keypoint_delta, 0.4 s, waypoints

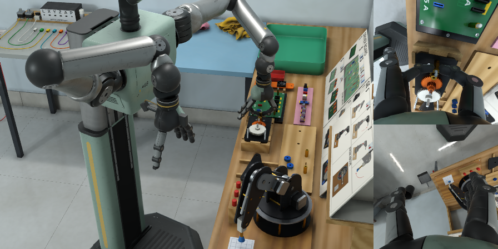R -81 956 1243, 0 100 -1, 54 0 84, 126, tips 0 -75 145, 23 74 147, 0 74 147, -23 74 147. L 253 1297 1896, -4 100 -2, 99 4 -11, 6, tips 0 14 129, 23 -86 142, 0 -10 130, -23 -84 143. Camera 1353, -2 57 82, 100 4 0

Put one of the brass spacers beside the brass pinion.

R500500500i500500500m500500500 L500502500505499499496499501t500502500i500499499m500498500r500500500
